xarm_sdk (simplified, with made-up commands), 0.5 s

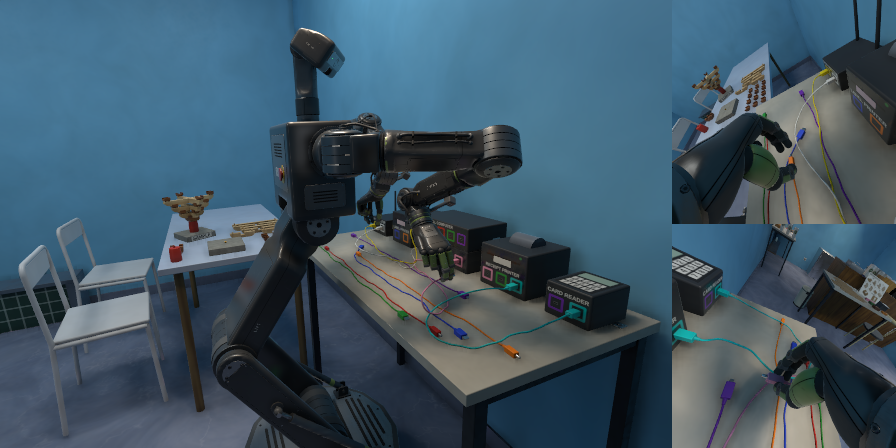R 300 -241 83, 15 -9 -98, -20 -98 6, 6, tips 15 37 124, 24 57 126, 6 58 125, -11 42 56, -22 42 51. L 299 190 137, 8 9 -99, 22 -97 -7, 24, tips 15 -27 124, 24 -66 125, 7 -66 125, -10 -40 66, -21 -39 59. Base. Camera -229 -977 444, 30 92 -24, 95 -32 -5
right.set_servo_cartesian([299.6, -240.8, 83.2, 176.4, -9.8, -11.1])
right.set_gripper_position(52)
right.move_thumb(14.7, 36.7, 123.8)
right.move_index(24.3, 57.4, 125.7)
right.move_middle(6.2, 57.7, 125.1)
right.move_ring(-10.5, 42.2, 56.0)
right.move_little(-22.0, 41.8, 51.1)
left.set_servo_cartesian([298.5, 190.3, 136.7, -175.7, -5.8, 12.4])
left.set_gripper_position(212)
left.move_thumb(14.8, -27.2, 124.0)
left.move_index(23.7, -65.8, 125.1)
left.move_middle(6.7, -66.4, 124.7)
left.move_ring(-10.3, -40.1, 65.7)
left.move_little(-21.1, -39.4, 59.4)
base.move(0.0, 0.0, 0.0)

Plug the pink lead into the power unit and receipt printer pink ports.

right.set_servo_cartesian([299.0, -245.0, 82.1, 176.5, -9.8, -11.2])
right.set_gripper_position(0)
right.move_thumb(17.8, 60.8, 113.5)
right.move_index(21.3, 43.9, 120.6)
right.move_middle(5.4, 46.2, 119.8)
right.move_ring(-10.7, 42.5, 55.8)
right.move_little(-21.6, 41.7, 51.0)
left.set_servo_cartesian([297.9, 185.2, 137.4, -175.6, -6.2, 11.9])
left.move_thumb(14.8, -27.0, 124.1)
left.move_index(23.6, -66.4, 125.2)
left.move_middle(6.6, -66.6, 124.8)
left.move_ring(-10.3, -40.5, 65.7)
left.move_little(-20.7, -39.5, 59.4)
base.move(-5.6, 29.9, 2.9)
